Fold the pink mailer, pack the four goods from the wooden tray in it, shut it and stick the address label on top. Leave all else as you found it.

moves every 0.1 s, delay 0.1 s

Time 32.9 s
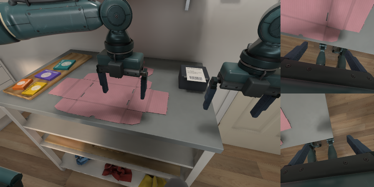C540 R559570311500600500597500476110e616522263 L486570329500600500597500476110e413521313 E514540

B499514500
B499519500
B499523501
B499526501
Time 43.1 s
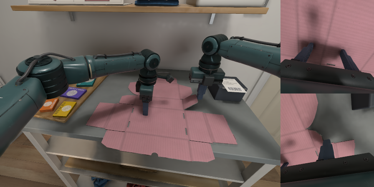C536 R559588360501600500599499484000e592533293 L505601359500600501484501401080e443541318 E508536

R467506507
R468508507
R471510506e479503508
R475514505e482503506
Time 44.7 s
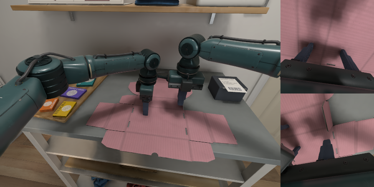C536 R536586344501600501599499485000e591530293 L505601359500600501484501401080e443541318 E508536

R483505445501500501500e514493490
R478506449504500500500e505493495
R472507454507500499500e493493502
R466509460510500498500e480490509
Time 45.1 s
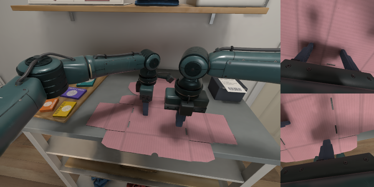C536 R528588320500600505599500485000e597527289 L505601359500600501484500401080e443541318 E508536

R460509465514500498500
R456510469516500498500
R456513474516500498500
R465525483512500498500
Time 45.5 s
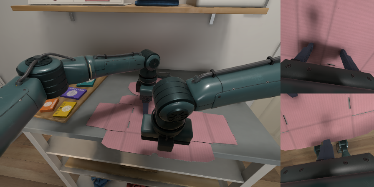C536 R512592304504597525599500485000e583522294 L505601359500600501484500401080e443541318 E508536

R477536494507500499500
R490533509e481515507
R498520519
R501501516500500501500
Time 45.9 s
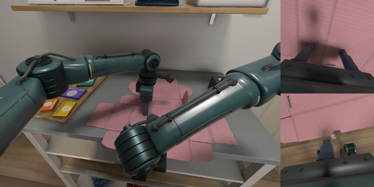C536 R501604300506593537599499485000e565526300 L505601359500600501484501401080e443541318 E508536

R501485507
R501476506
R502474508
R502474513
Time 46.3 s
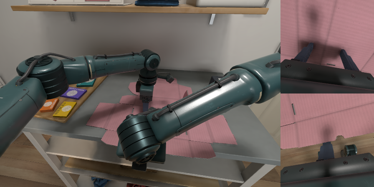C536 R501600304506593537599500485000e567524299 L505601359500600501484500401080e443541318 E508536

R503475519
R504479524
R505483529
R506488533
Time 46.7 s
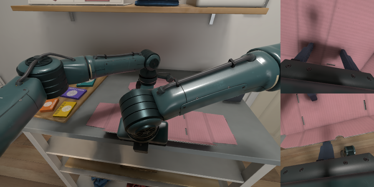C536 R502590310506593537599500485000e571520297 L505601359500600501484501401080e443541318 E508536

R506495533e506499498
R506501533
R506505531
R505510525
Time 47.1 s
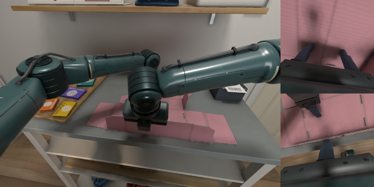C536 R504588323505593537599500485000e574520297 L505601359500600501484501401080e443541318 E508536

R504510516
R506500491
R511491466
R520496456e519489490
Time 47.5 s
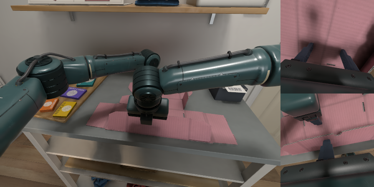C536 R506590327505593537599500485000e576522297 L505601359500600501484501401080e443541318 E508536

R528507458e525493489
R538511468e534498485
R547510478
R551508485
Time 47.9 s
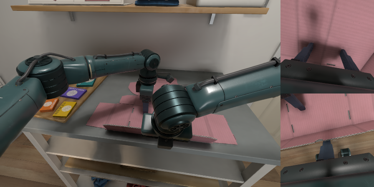C536 R518590310505592538599500485000e587519292 L505601359500600501484501401080e443541318 E508536

R554507489
R555507491
R551507492
R532503498e527506470
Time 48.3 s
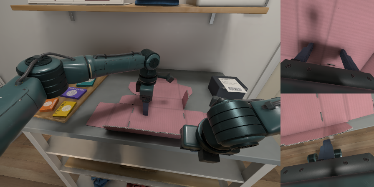C536 R541593304505592538599501485000e611524277 L505601359500600501484501401080e443541318 E508536

R513498507e508497488
R506497523
R506498536
R502496538499500500500
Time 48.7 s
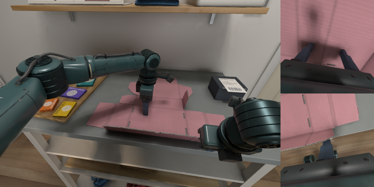C536 R550593307506592538599500485000e618525268 L505601359500600501484501401080e443541318 E508536

R496493535
R487492531
R477492525
R472494517e473490523
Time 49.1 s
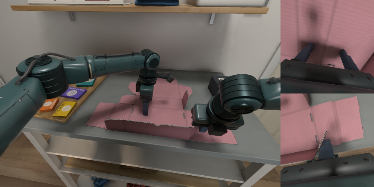C536 R548590322505593537599500485000e613524274 L505601359500600501484501401080e443541318 E508536

R471497508
R470500499
R471504492
R476506488
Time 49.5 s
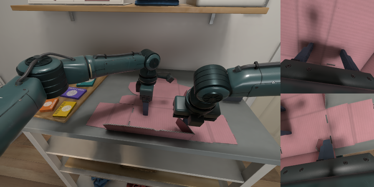C536 R535588326506593537599500485000e602521283 L505601359500600501484501401080e443541318 E508536

R482507487500500500500
R491506492
R497503498
hold
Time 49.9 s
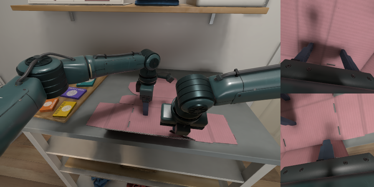C536 R527591321506593537599500485000e596521287 L505601359500600501484501401080e443541318 E508536

hold
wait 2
R501502502
hold
hold
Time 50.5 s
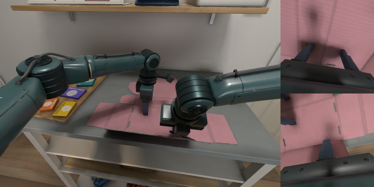C536 R527591321506593537599500485000e596521287 L505601359500600501484501401080e443541318 E508536

hold
R499503498
R497504495
hold
R499502500
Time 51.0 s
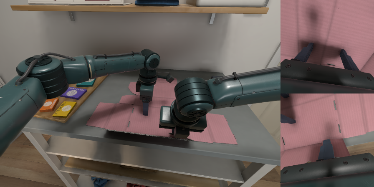C536 R527592319506593537599500485000e596522288 L505601359500600501484501401080e443541318 E508536

hold
hold
R509485514500499500500 L500504499
R516471525499495499540 L498495500499499500460
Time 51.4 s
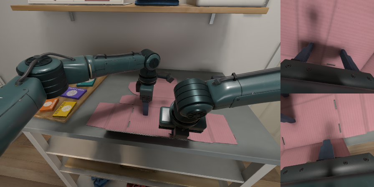C536 R527591319506593537599500485000e596522288 L505601359500600501484501401080e443541318 E508536

R511478521496485498540e510493490 L487485503499492500460
R503492513494475496540e504498496 L475478508500483500460
R499501510493469494540 L471484511501473500460
R497505508492466494540 L473493513500466500460
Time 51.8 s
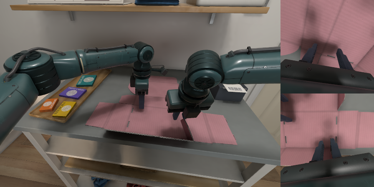C536 R531583328501595532599495512025e600519284 L498595361500600500502500400053e439538317 E508536

R496506507492465495540 L474498513500463500460e485497498
R496506507492465495540 L474499513500463500460e487494498
R496506506492464494532 L475498513500463500500e487496497
R496506507492464494500 L474497513500463501500
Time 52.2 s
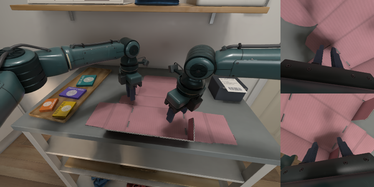C536 R529586331495598519579492561061e599523286 L486593366500600500555500416017e432536316 E508536

R496506507492464494500 L474497513500462501500
R497506507493466495500 L475498513500463500500
R497509507493468495500 L475500512500464500500
R497513507494471495500e483508511 L476503512500466500500
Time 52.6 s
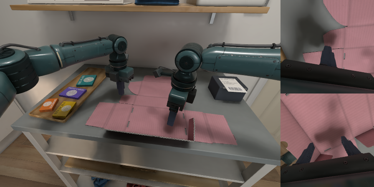C536 R527588334497600505536497593080e594527290 L475592372500600500591500459000e427536316 E508536

R498521506496482497500e488509508 L485514508500479500500
R500527504499494499500e495512505 L495525502500493500500
R501524502e500512502 L500525500
R501517500e500506501 L501517500
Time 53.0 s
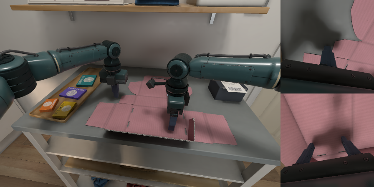C536 R527598336500600500515500599080e588532294 L470600374500600499599500485000e424539315 E508536

R500513500e500506501 L501508500
R500513500e500507501 L500503500500500500500
hold
R500514500
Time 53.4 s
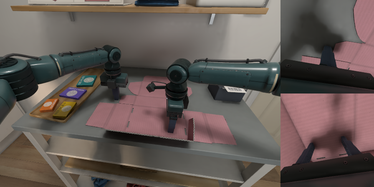C536 R527600337499600500515500599080e588534295 L470602375500600500599500485000e425541316 E508536

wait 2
L506502498
L510501497
L509499498
L504496500
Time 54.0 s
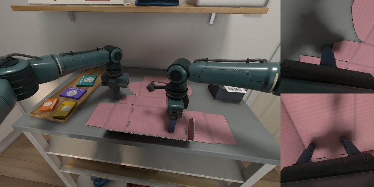C536 R527600337500600500515500599080e589534295 L472602374500600500599500485000e425541316 E508536

L503491501500500500500
L504487500e502490500
L507484500e504487500
L509483500e505490500
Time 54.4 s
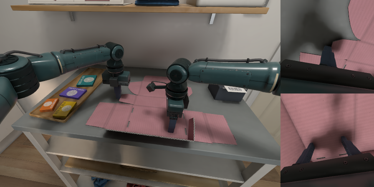C536 R527600337500600500515500599080e589534295 L472598374499600500599501485000e426539316 E508536

L512483499
L515484499
L518486498
L521489498
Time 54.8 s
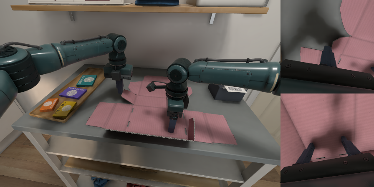C536 R527600337500600500515500599080e589534295 L476590373499600500599501485000e429535316 E508536

L528498497
L534506496
L533509496
L529510497
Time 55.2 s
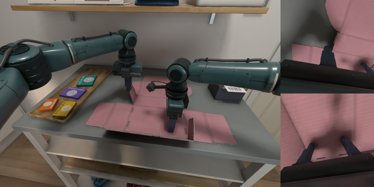C536 R527600337500600500515500599080e588534295 L487588372500600500599500485000e437534317 E508536

L525514497
L521518498e517506501
L514520499e512506501
L508518500
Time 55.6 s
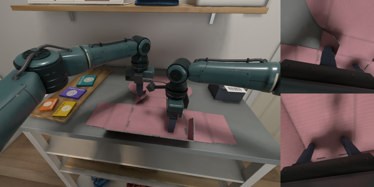C536 R527600337500600500515500599080e588534295 L498594370500600500599500485000e445537318 E508536

L504514501
L501506500
L491483496
L481462489
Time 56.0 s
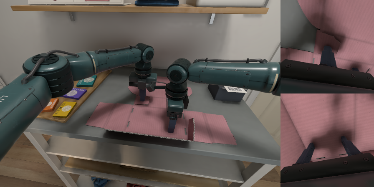C536 R527600337500600500515500599080e588534295 L501599369500600500599500485000e447540318 E508536

L471463477
L466476466e448480491
L462485459
L463490455
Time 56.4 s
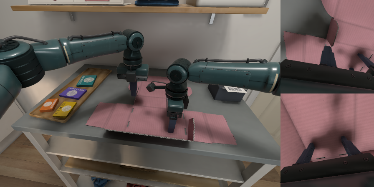C536 R527600337500600500515500599080e589534295 L489585359500600501599500485000e429531316 E508536

L467493452
L472496448
L477499444e464496479
L480502443499500501500e468496479
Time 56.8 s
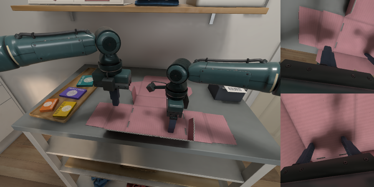C536 R527600337500600500515500599080e589534295 L475581338501600501599499485000e407529307 E508536

L483505447501500501500e473499481
L487510454506499499500
L494525471516499498500
L501535491524500497500
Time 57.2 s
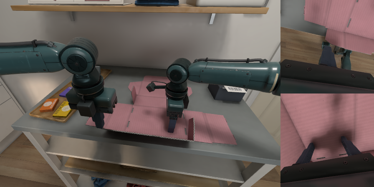C536 R527600337500600500515500599080e588534295 L468582314501600506599500485000e394528299 E508536

L506530509521501496500
L507518524514501497500
L507508535507500499500
L507501540e507499506
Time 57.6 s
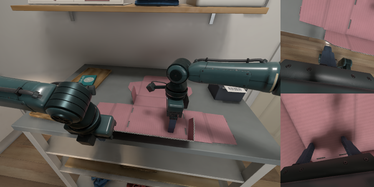C536 R527600337500600500515500599080e589534295 L470594316505593535599500485000e393533299 E508536

L509496538e509494507
L514499534
L523500527
L530496518
